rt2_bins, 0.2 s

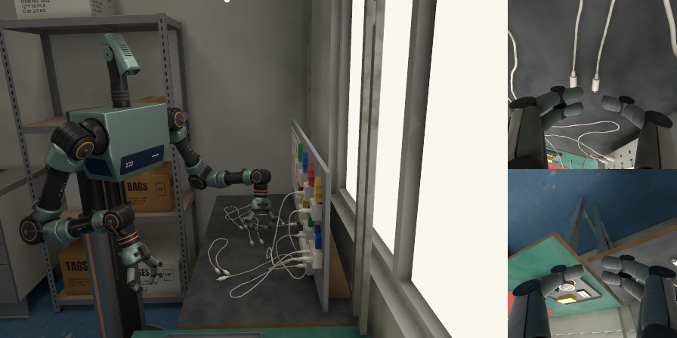R 335 -262 93, 37 0 -93, 0 100 0, 22, tips 0 -20 130, 12 19 130, -12 19 131. L 450 303 52, 9 -27 -96, 76 65 -11, 22, tips 0 20 129, 12 -19 131, -12 -19 130. Base. Camera 1075 -1014 740, -42 86 -27, 90 43 -3

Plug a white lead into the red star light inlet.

0 128 128 128 128 128 128 210 128 128 128 128 128 128 128 128 128 128 127 127 128 128 126 210 128 128 128 128 128 128 128 128 128 128 128 128
